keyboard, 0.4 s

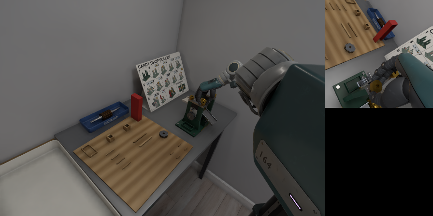R 266 506 748, 0 100 0, -99 0 17, 20, tips 15 28 125, 25 62 126, 7 64 126, -10 40 66, -21 39 59. Base. Camera 703, 6 60 80, 99 -11 0

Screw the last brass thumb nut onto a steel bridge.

> a1 f1 s1 e44 x18 thumb 2 13 -5 index -2 -4 -2 middle -1 -4 -2 ring 0 0 -3 little 0 0 -2
